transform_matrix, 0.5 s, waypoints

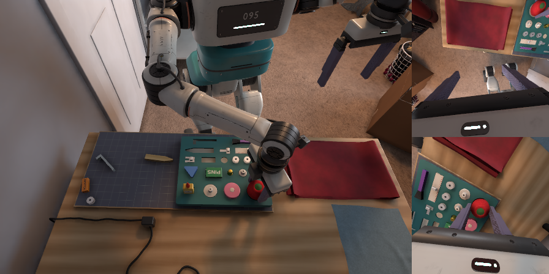R 572 -83 53, 0 0 -100, 99 10 0, 54. L 380 213 249, 0 0 -100, 0 -100 0, 128. Camera 786 -287 702, -55 13 -83, 23 97 0
right matrix: -0.102 0.995 0.000 0.572 0.995 0.102 0.002 -0.083 0.002 0.001 -1.000 0.053; gripper: 0.054
left matrix: 1.000 0.000 0.000 0.380 0.000 -1.000 0.000 0.213 0.000 0.000 -1.000 0.249; gripper: 0.128

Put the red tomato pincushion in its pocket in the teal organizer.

right matrix: -0.102 0.995 0.000 0.572 0.995 0.102 0.002 -0.083 0.002 0.000 -1.000 0.043; gripper: 0.051
left matrix: 1.000 0.001 -0.001 0.380 0.001 -1.000 0.000 0.213 -0.001 0.000 -1.000 0.249
